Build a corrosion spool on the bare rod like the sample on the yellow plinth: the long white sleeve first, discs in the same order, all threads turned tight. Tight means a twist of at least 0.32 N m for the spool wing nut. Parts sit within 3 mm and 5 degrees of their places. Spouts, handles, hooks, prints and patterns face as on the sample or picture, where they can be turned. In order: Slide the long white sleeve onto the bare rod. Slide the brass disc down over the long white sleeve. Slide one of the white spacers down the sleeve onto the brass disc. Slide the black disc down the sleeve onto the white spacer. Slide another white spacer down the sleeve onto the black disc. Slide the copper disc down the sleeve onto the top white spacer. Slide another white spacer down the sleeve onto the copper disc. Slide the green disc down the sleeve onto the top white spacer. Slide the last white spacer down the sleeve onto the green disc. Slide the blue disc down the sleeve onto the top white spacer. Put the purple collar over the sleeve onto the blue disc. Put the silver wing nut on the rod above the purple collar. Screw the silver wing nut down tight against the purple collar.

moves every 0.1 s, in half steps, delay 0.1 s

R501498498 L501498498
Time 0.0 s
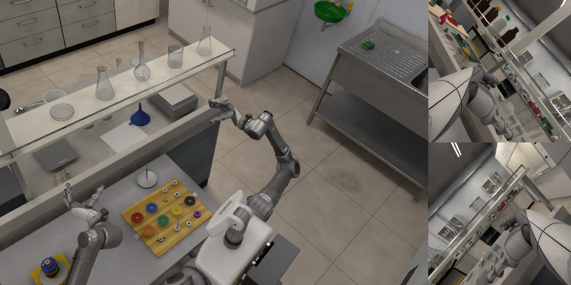C547 R534784558401511497497499600104t509490633i525612635m507613635r489613631e642845530 L417787441493507599600494508104t509510633i525388635m506387635r489387631e424837330

R501496498 L501496498
R501490498e498492501 L501490498e501494502
R501482498e498484501 L501484498e500486500
R501474498e500476500 L501476498e500478500
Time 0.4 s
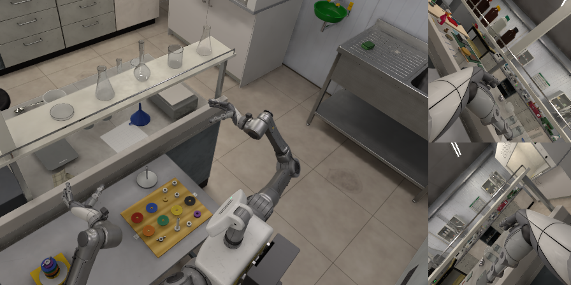C547 R534783558401511497497499600104t509490633i525612635m507613635r489613631e642844530 L417786441493507599600494508104t509510633i525388635m506387635r489387631e424836330

R501468498e500468500 L501468498e500472500
R501460498e500460500 L501460498e500462500
R501454498e499456502 L501454498e500458500
R501446498e499448502 L501448498e499452502
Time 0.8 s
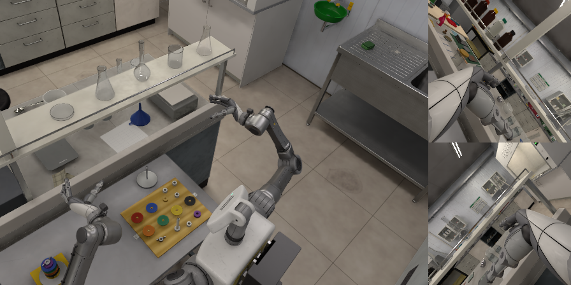C547 R534777558401511497497499600104t509490633i525612635m507613635r489613631e642837530 L417780441493507599600494508104t509510633i525388635m506387635r489387631e424829330

R501440498e499442504 L501440496e497448505
R501444498e499446502 L501444496e497450503
R501452498e498454501 L501454498e501456502
R501454498e500456500 L501454498e500456500
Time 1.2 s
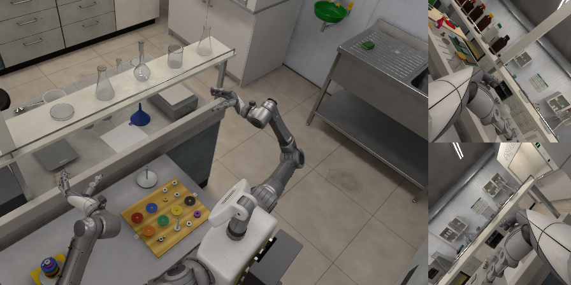C547 R534764558401511497497499600104t509490633i525612635m507613635r489613631e642826531 L417767441493507599600494508104t509510633i525388635m506387635r489387631e424818330

R501454496e500454500 L501454498e500456500
R501454496e500454500 L501454498e500456500
R501454498e498456501 L501454498e501458502
R501452498e498454501 L501452498e501456502
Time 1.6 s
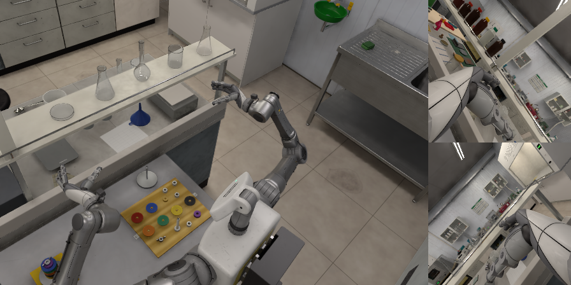C547 R534756558401511497497499600104t509490633i525612635m507613635r489613631e642816531 L417759441493507599600494508104t509510633i525388635m506387635r489387631e424808330

R501452498e500454500 L501452498e501456502
R501452498e500452500 L501452498e500456500
R501452498e500452500 L501452496e500456500
R501450498e499452502 L501452496e500456500
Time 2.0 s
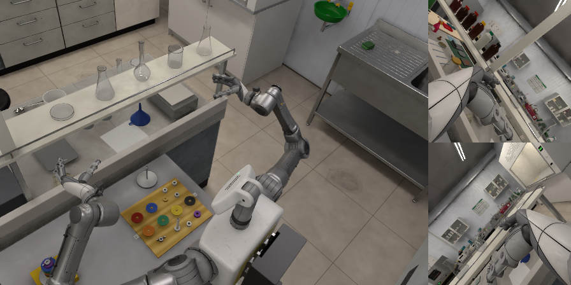C547 R534746558401511497497499600104t509490633i525612635m507613635r489613631e642806531 L417749441493507599600494508104t509510633i525388635m506387635r489387631e424799330

R501454498e498456501 L501456498e501458502
R501454498e498456501 L501456498e501458502
R501454498e500454500 L501454498e501456502
R503452495e500454500 L501452498e500456500
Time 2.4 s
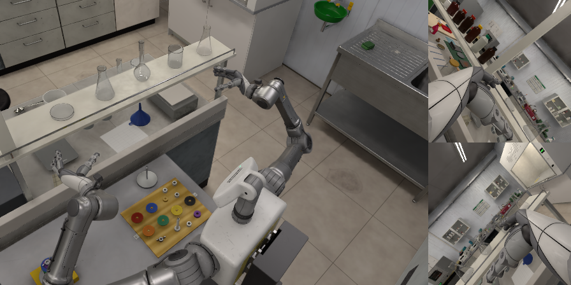C547 R534736559401511497497499600104t509490633i525612635m507613635r489613631e642797531 L417739441493507599599494508104t509510633i525388635m506387635r489387631e424789330

R503450495e499452502 L501450498e499454502
R501454498e499456502 L501454496e499458502
R501460498e498460501 L501460496e500464500
R501458498e500458500 L501458498e501460502
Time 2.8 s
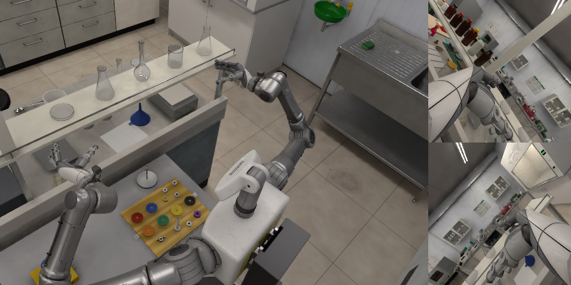C547 R534725558401511497497499600104t509490633i525612635m507613635r489613631e642787531 L417728441493507599599494508104t509510633i525388635m506387635r489387631e424779330

R501454498e498454501 L501454498e499458502
R501454498e499454502 L501454498e501458502
R501456496e498458501 L501456498e500460500
R501454496e498456501 L501456498e500458500
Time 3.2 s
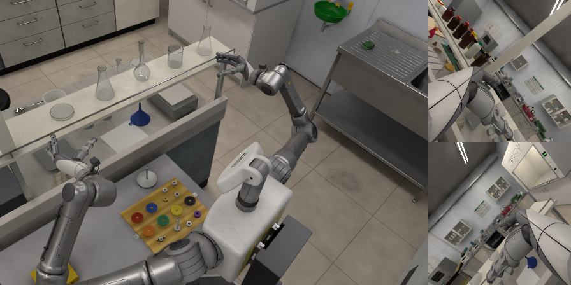C547 R534716559401511497497499600104t509490633i525612635m507613635r489613631e642778531 L417719441493507599600494508104t509510633i525388635m506387635r489387631e424770330

R501452498e500454500 L501454496e500456500
R501454498e500454500 L501456496e500458500
R503460497e499462498 L501462498e502462499
R503468497e499470498 L501468498e502470499
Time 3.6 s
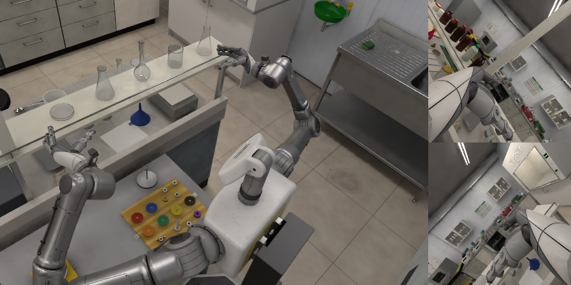C547 R534708559401511497497499600104t509490633i525612635m507613635r489613631e642769531 L417711441493507599600494508104t509510633i525388635m506387635r489387631e424761330

R501476498e499476498 L503476497e500478500
R501486496 L503486497
R501492496 L501492498
hold
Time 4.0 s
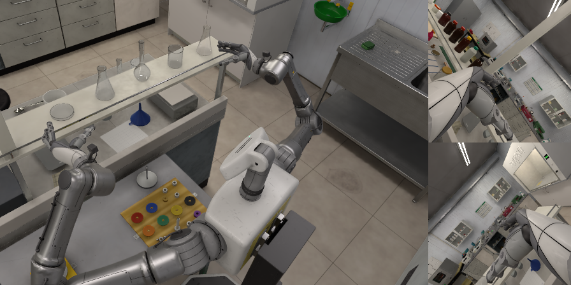C547 R534703558401511497497499600104t509490633i525612635m507613635r489613631e642764530 L417706441493507599600494508104t509510633i525388635m506387635r489387631e425756330

hold
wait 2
Lm500501500
Li497500500m499516499r500509501
Li494500500m498543486r499540495
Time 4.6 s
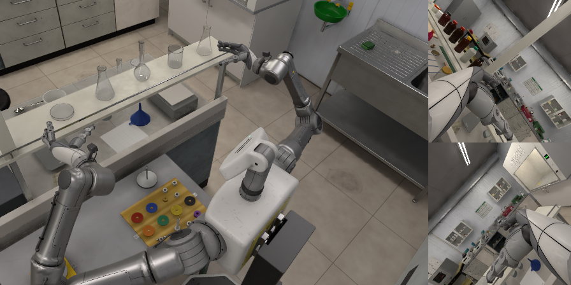C547 R534703558401511497497499600104t509490633i525612635m507613635r489613631e642764530 L417706441493507599600494508104t509510633i525388635m506388635r489387631e424755330

Li493500500m500557462r500565467
Li495500500m502543450r501554447
Lm502519463r502525454
Li499500500r501504477
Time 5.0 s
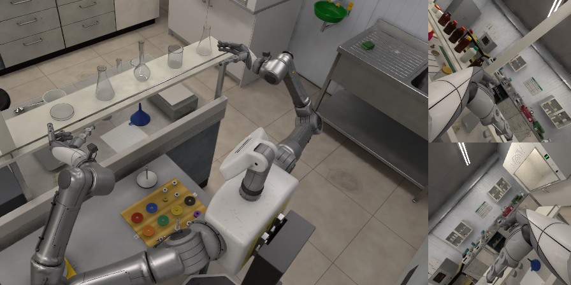C547 R534703558401511497497499600104t509490633i525612635m507613635r489613631e642764530 L417706441493507599600494508076t509510633i517388634m506449597r488453598e424755330

Lm500501495r500501492
Lr500499495
Lr500499496
Ri498500500m499491500r500498500
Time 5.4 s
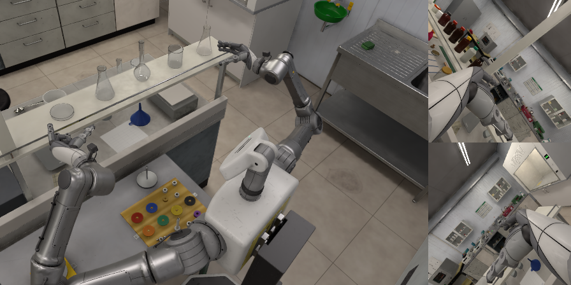C547 R534703558401511497497499600104t509490633i525612635m507613635r489613631e642764530 L417706441493507599600494508073t509510633i517388634m507453580r489458574e424755330

Ri496500500m498468493r499474500
Ri493500500m499444471r499442481
Ri494500499m501451453r500439454
Rm503472457r501463445
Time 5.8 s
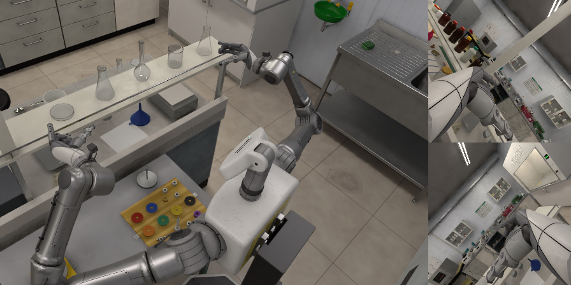C547 R534703558401511497497499600087t509490633i520612635m503575625r487580628e642764530 L417706441493507599600494508073t509510633i517388634m507453580r489457571e424755330

Rm502492476r501490463
Rm500498491
Rr501500496
hold
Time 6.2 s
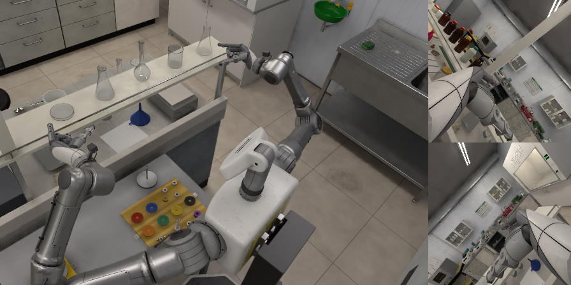C547 R534703558401511497497499600071t509490633i517608636m507547582r488543574e642764530 L417706441493507599600494508073t509510633i517388634m507453580r489457571e424755330

R499500496499498502500
R491506492493496504500r500500499e498502501
R481514487484492509500e499502498
R473524479475488514500e499512498
